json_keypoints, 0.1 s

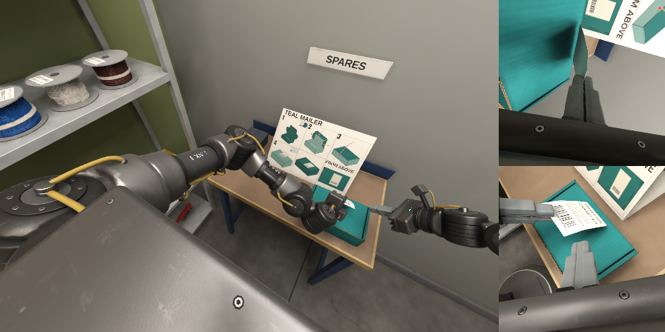R 586 -173 194, 28 65 -71, 92 -40 0, 0. L 574 -72 162, 80 -29 -53, 56 1 83, 0. Base. Camera 116 40 771, 54 34 -77, 53 -85 0
{"right": {"points": [552.7, -250.6, 279.0, 577.2, -168.9, 194.0, 595.6, -176.8, 194.0]}, "left": {"points": [478.0, -36.9, 225.2, 579.2, -71.7, 170.0, 567.9, -71.9, 153.2]}, "base": [0.0, 0.0, 0.000]}

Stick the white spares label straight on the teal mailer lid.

{"right": {"points": [555.9, -242.4, 270.8, 580.5, -160.6, 185.8, 598.8, -168.6, 185.8]}, "left": {"points": [470.7, -39.3, 206.7, 571.8, -74.1, 151.4, 560.7, -74.4, 134.8]}}
